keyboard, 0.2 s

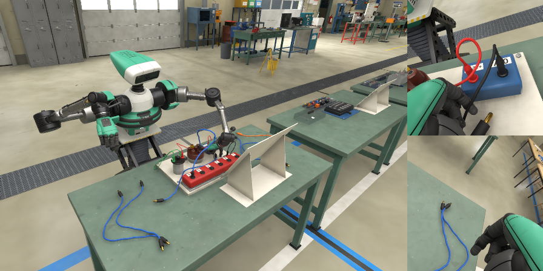R -363 597 948, 1 100 0, 52 -1 -85, 16, tips 15 25 124, 16 68 125, 6 44 74, -10 40 66, -21 39 60. L 110 875 1355, 16 96 23, 84 -2 -54, 29, tips 15 -16 124, 15 -77 125, 6 -44 74, -10 -40 66, -22 -39 59. Base. Camera 917, 2 48 88, 100 -4 0

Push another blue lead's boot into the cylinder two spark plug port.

R> x1 L> r12 x4 thumb 0 -1 0 index 0 2 0
